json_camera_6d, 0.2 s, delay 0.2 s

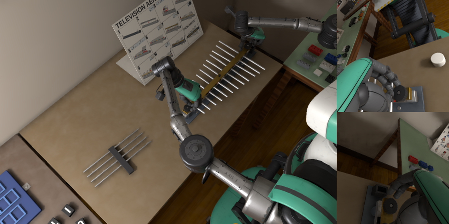R 359 -305 1253, 0 48 88, 87 -43 24, 52, tips 11 6 124, 24 72 126, 6 73 125, -10 40 66, -22 39 59. L 82 -24 1096, 2 48 88, -96 -24 15, 0, tips 5 -48 118, 25 -61 126, 5 -56 125, -10 -43 56, -22 -42 51. Base. Camera 1835, 0 -48 -87
{"right": {"position": [0.359, -0.305, 1.253], "rotation": [-0.487, -0.767, 0.418, 0.873, -0.425, 0.238], "gripper": 0.052, "thumb": [0.011, 0.006, 0.124], "index": [0.024, 0.072, 0.126], "middle": [0.006, 0.073, 0.125], "ring": [-0.010, 0.040, 0.066], "little": [-0.022, 0.039, 0.059]}, "left": {"position": [0.082, -0.024, 1.096], "rotation": [-0.285, 0.845, -0.453, -0.959, -0.243, 0.149], "gripper": 0.000, "thumb": [0.005, -0.048, 0.118], "index": [0.025, -0.061, 0.126], "middle": [0.005, -0.056, 0.125], "ring": [-0.010, -0.043, 0.056], "little": [-0.022, -0.042, 0.051]}, "base": [0.000, 0.000, 0.000]}

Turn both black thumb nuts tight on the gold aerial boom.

{"right": {"position": [0.357, -0.302, 1.251], "rotation": [-0.499, -0.761, 0.415, 0.866, -0.436, 0.243], "gripper": 0.038, "thumb": [0.014, 0.020, 0.125], "index": [0.024, 0.071, 0.126], "middle": [0.006, 0.073, 0.126], "ring": [-0.010, 0.040, 0.066], "little": [-0.021, 0.039, 0.059]}, "left": {"position": [0.075, -0.018, 1.095], "rotation": [-0.275, 0.840, -0.467, -0.961, -0.238, 0.139], "gripper": 0.000, "thumb": [0.017, -0.060, 0.114], "index": [0.021, -0.046, 0.120], "middle": [0.005, -0.044, 0.119], "ring": [-0.010, -0.043, 0.056], "little": [-0.021, -0.042, 0.051]}, "base": [0.000, 0.000, 0.000]}
